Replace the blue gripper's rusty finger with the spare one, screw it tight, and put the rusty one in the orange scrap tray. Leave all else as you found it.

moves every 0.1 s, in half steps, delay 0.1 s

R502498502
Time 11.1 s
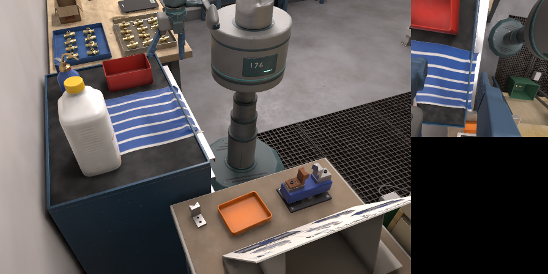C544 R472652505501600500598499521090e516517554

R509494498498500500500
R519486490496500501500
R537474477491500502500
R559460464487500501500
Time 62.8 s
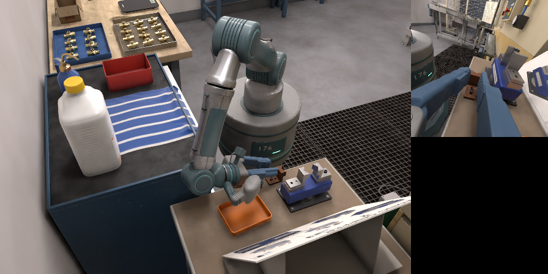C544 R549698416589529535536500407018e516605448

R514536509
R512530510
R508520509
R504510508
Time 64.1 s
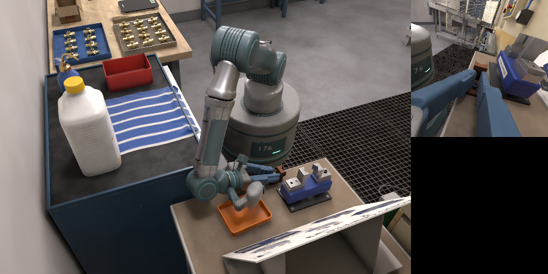C544 R551706418589528535536500407009e515609445

hold
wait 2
R501498502
R501494502
R501488502
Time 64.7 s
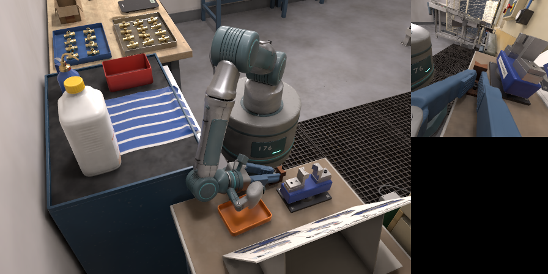C544 R551706418589529535536500407008e515609445

R501478502
R499458502
R498440499
R495418496
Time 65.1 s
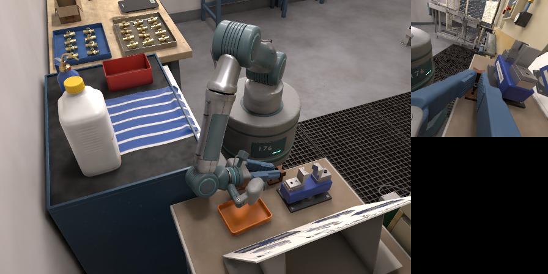C544 R551700418589529535536500407008e516606447

R494408492
R494416476
R500436454
R508462432
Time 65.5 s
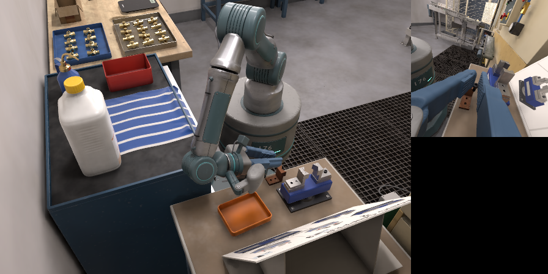C544 R549683414589530535536500407008e519598454

R515484423
R522504436
R524512456
R525514479
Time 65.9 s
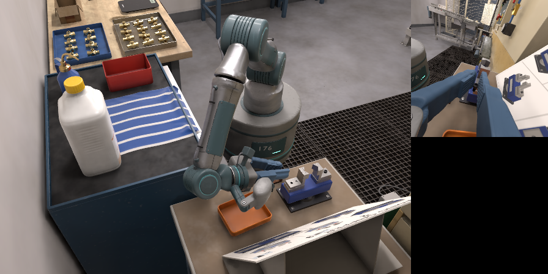C544 R553682399589529535537500407008e521604447

R519510494
R511506504
hold
hold
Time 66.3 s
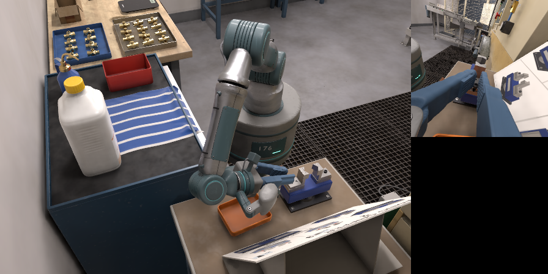C544 R555683398589529535536500407008e522605446

hold
R507498504
R515498506499502502500
R523500507
R527500508499504502500
